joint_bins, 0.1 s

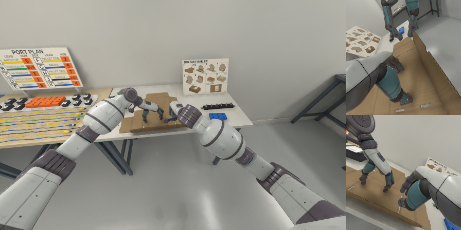R joints 46 33 -41 122 7 -75 54, 687 -70 957, 31 14 -94, 95 1 31, 19, tips 21 38 153, 30 78 154, 6 78 155. L joints 66 28 -48 81 76 -72 -45, 758 61 872, 0 -1 -100, -20 98 -1, 88, tips 22 -4 153, 30 -112 154, 6 -113 154. Torso joints 509. Base. Head -7 45. Camera 174 -10 1483, 70 -8 -71, -12 -99 0

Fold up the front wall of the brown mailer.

126 131 130 131 132 128 128 49 128 126 128 128 130 128 128 130 129 128 128 128 128 128 128 128 187 128 128 128 128 128 128 128 128 128 128 128 128 128 128 128
